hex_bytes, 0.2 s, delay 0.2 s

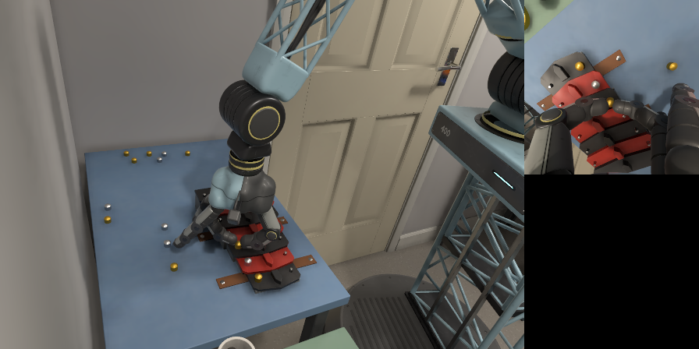R 11 512 544, 0 100 0, -98 0 18, 5, tips 0 -17 158, 30 108 171, 0 12 160, -30 95 176. Camera 555, 6 54 84, 99 -11 0

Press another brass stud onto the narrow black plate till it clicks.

80080180F800800800FFF8008487CC8008177F480079F7B88008227F4
